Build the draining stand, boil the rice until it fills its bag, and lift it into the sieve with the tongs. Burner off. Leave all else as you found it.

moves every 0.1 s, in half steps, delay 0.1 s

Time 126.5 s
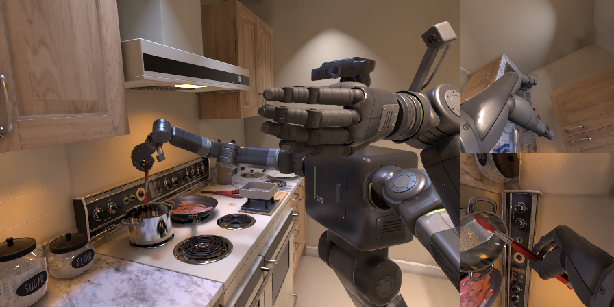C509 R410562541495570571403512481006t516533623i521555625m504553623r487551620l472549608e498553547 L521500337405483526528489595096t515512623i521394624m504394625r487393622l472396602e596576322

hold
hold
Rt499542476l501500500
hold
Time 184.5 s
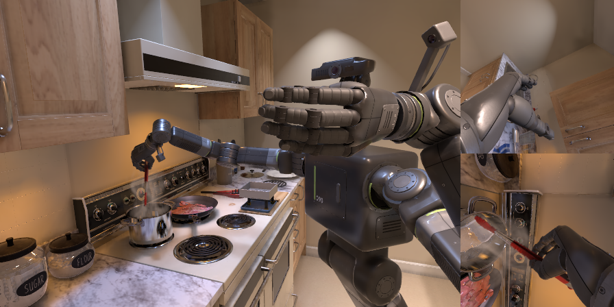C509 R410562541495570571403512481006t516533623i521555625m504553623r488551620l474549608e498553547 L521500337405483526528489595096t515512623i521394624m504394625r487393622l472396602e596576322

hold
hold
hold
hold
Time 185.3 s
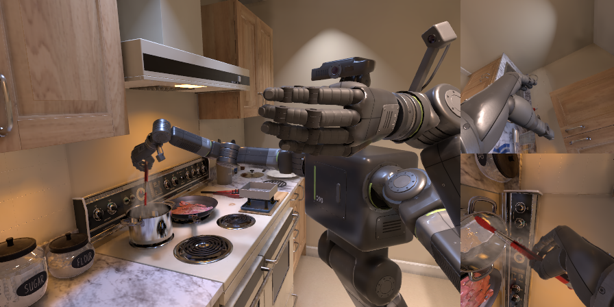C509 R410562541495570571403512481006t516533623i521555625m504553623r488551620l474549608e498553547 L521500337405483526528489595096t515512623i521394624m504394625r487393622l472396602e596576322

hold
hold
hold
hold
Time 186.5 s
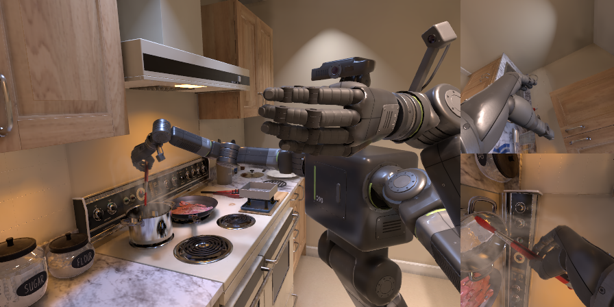C509 R410562541495570571403512481006t516533623i521555625m504553623r488551620l474549608e498553547 L521500337405483526528489595096t515512623i521394624m504394625r487393622l472396602e596576322

hold
hold
hold
hold
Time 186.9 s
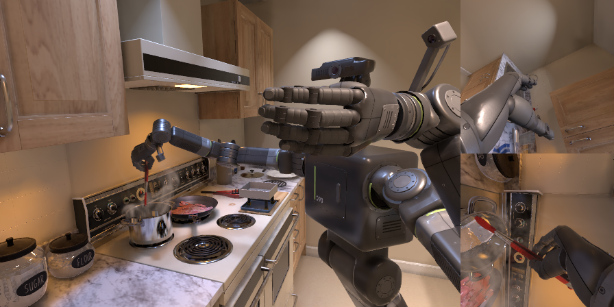C509 R410562541495570571403512481006t516533623i521555625m504553623r488551620l474549608e498553547 L521500337405483526528489595096t515512623i521394624m504394625r487393622l472396602e596576322

hold
hold
hold
hold
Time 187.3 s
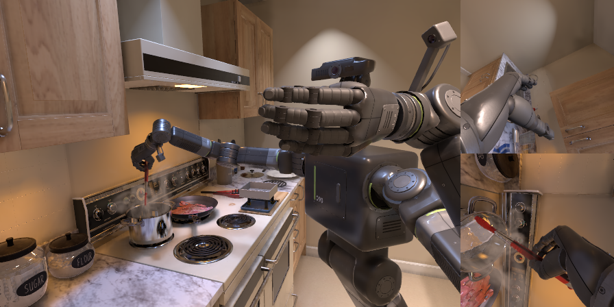C509 R410562541495570571403512481006t516533623i521555625m504553623r488551620l474549608e498553547 L521500337405483526528489595096t515512623i521394624m504394625r487393622l472396602e596576322

hold
hold
hold
hold
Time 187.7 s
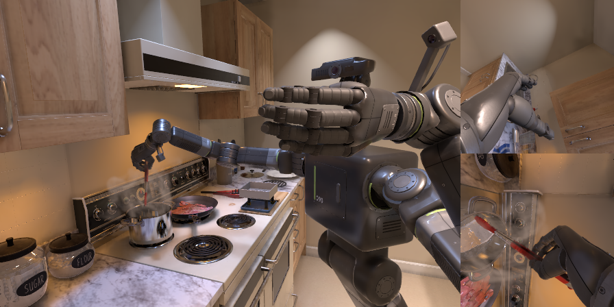C509 R410562541495570571403512481006t516533623i521555625m504553623r488551620l474549608e498553547 L521500337405483526528489595096t515512623i521394624m504394625r487393622l472396602e596576322

hold
hold
Rl502498499
hold
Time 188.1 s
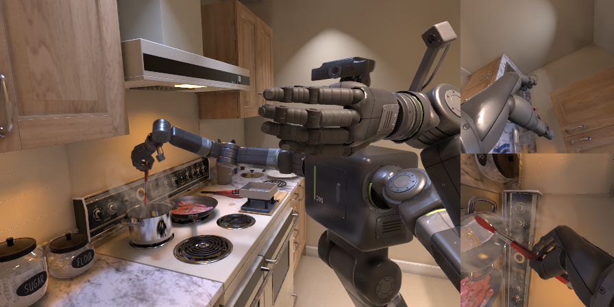C509 R410562541495570571403512481006t516533623i521555625m504553623r488551620l474549608e498553547 L521500337405483526528489595096t515512623i521394624m504394625r487393622l472396602e596576322

hold
hold
hold
hold
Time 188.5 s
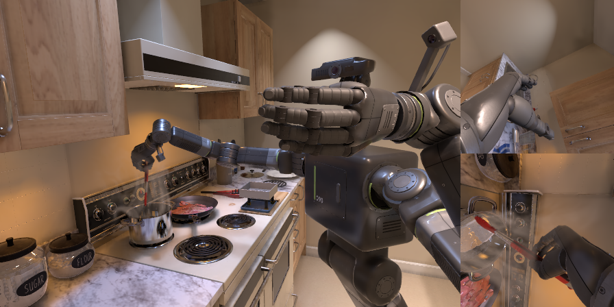C509 R410562541495570571403512481006t516533623i521555625m504553623r488551620l474549608e498553547 L521500337405483526528489595096t515512623i521394624m504394625r487393622l472396602e596576322

hold
hold
hold
hold
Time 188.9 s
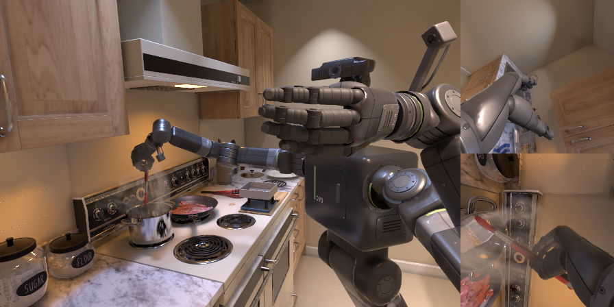C509 R410562541495570571403512481006t516533623i521555625m504553623r488551620l474549608e498553547 L521500337405483526528489595096t515512623i521394624m504394625r487393622l472396602e596576322

hold
hold
hold
hold
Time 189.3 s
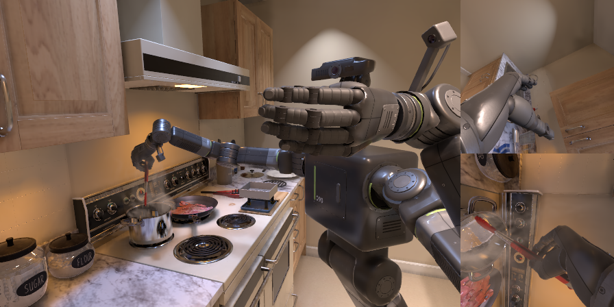C509 R410562541495570571403512481006t516533623i521555625m504553623r488551620l474549608e498553547 L521500337405483526528489595096t515512623i521394624m504394625r487393622l472396602e596576322

hold
hold
hold
hold
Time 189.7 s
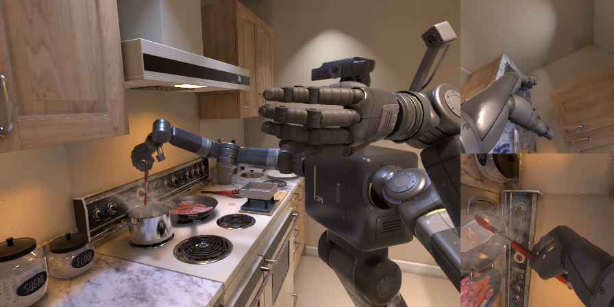C509 R410562541495570571403512481006t516533623i521555625m504553623r488551620l474549608e498553547 L521500337405483526528489595096t515512623i521394624m504394625r487393622l472396602e596576322

hold
hold
Rl500498499
hold
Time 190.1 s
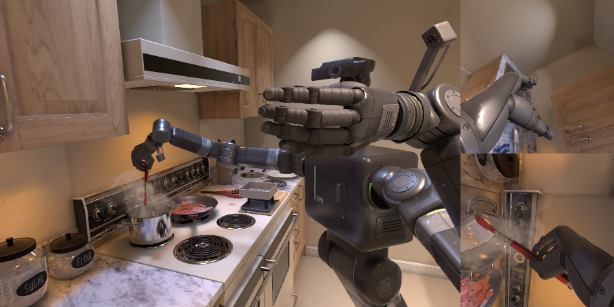C509 R410562541495570571403512481006t516533623i521555625m504553623r488551620l474549608e498553547 L521500337405483526528489595096t515512623i521394624m504394625r487393622l472396602e596576322

hold
hold
hold
hold
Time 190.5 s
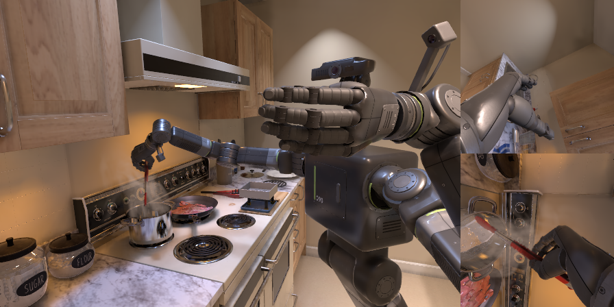C509 R410562541495570571403512481006t516533623i521555625m504553623r488551620l473549607e498553547 L521500337405483526528489595096t515512623i521394624m504394625r487393622l472396602e596576322

hold
hold
hold
hold
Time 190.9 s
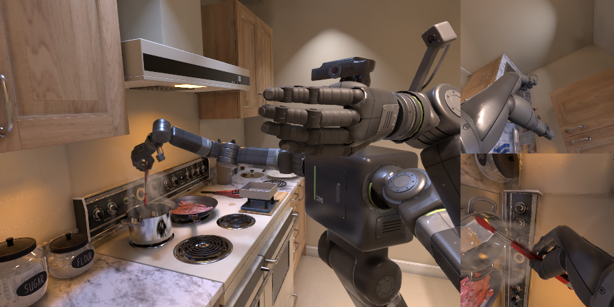C509 R410562541495570571403512481006t516533623i521555625m504553623r488551620l473549607e498553547 L521500337405483526528489595096t515512623i521394624m504394625r487393622l472396602e596576322

hold
hold
hold
hold
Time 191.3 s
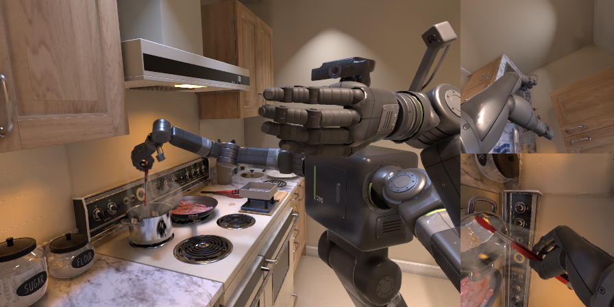C509 R410562541495570571403512481006t516533623i521555625m504553623r488551620l473549607e498553547 L521500337405483526528489595096t515512623i521394624m504394625r487393622l472396602e596576322

hold
hold
hold
Rl502499500
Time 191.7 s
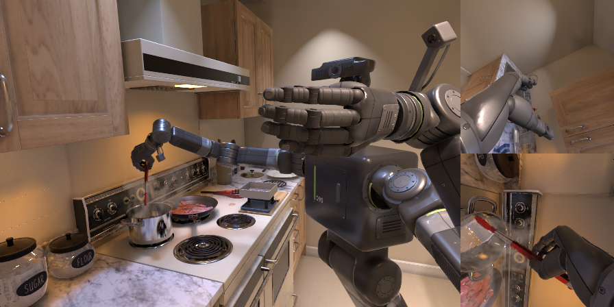C509 R410562541495570571403512481006t516533623i521555625m504553623r488551620l473549607e498553547 L521500337405483526528489595096t515512623i521394624m504394625r487393622l472396602e596576322

hold
hold
hold
hold
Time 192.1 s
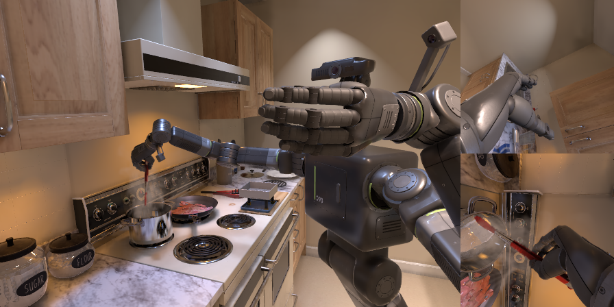C509 R410562541495570571403512481006t516533623i521555625m504553623r488551620l474549608e498553547 L521500337405483526528489595096t515512623i521394624m504394625r487393622l472396602e596576322

hold
hold
hold
hold
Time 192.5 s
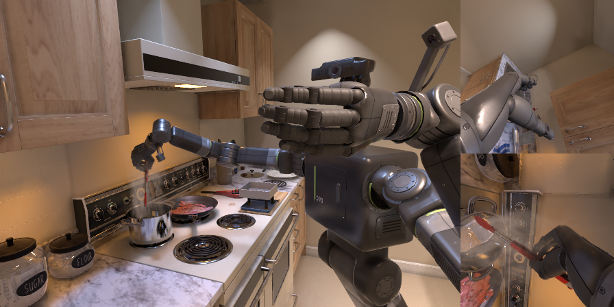C509 R410562541495570571403512481006t516533623i521555625m504553623r488551620l474549608e498553547 L521500337405483526528489595096t515512623i521394624m504394625r487393622l472396602e596576322

hold
hold
hold
hold
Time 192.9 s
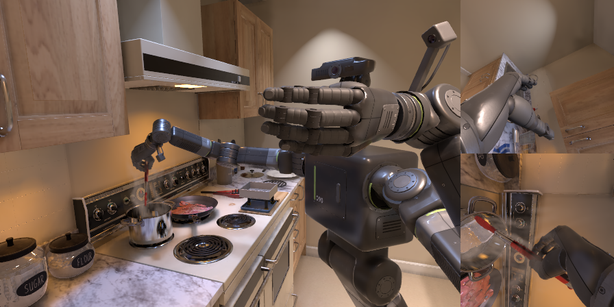C509 R410562541495570571403512481006t516533623i521555625m504553623r488551620l474549608e498553547 L521500337405483526528489595096t515512623i521394624m504394625r487393622l472396602e596576322

hold
hold
Rl500498499
hold
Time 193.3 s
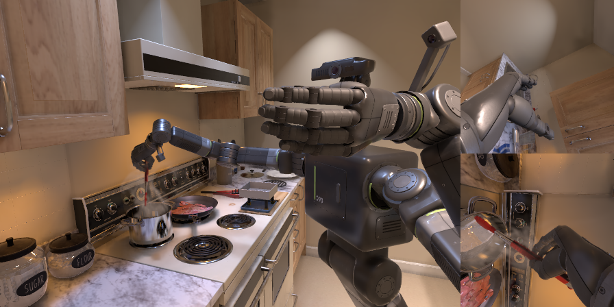C509 R410562541495570571403512481006t516533623i521555625m504553623r488551620l474549608e498553547 L521500337405483526528489595096t515512623i521394624m504394625r487393622l472396602e596576322

hold
hold
hold
hold
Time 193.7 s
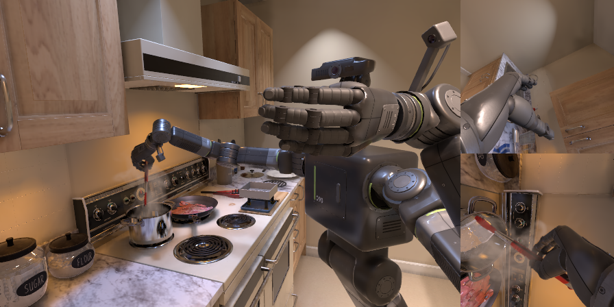C509 R410562541495570571403512481006t516533623i521555625m504553623r488551620l473549608e498553547 L521500337405483526528489595096t515512623i521394624m504394625r487393622l472396602e596576322

hold
hold
hold
hold
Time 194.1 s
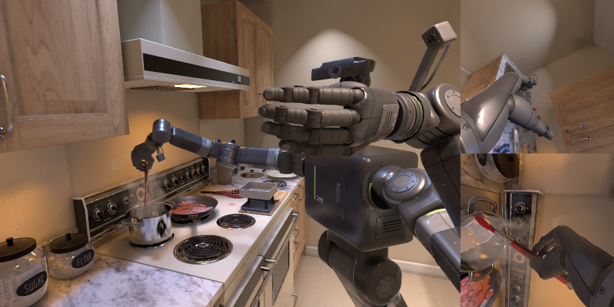C509 R410562541495570571403512481006t516533623i521555625m504553623r488551620l473549608e498553547 L521500337405483526528489595096t515512623i521394624m504394625r487393622l472396602e596576322

hold
hold
hold
hold
